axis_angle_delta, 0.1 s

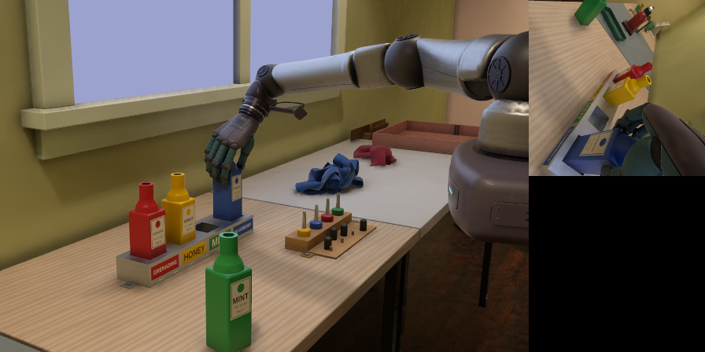R 611 -358 143, 25 -6 -97, 25 97 0, 43, tips 15 18 124, 22 76 125, 4 76 125, -12 76 122, -27 73 110. Base. Camera 190 869 458, 26 -94 -24, -96 -27 1

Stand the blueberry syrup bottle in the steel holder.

position: 0.0 0.0 -0.5; rotation: 0.04 -0.99 -0.11 0.2; gripper: 2.8; thumb: 0.0 2.7 -0.7; index: -0.1 -1.5 -0.3; middle: 0.0 -0.8 -0.2; ring: 0.0 -0.4 -0.1; little: 0.0 0.0 0.0
base: 0.0 0.0 0.0
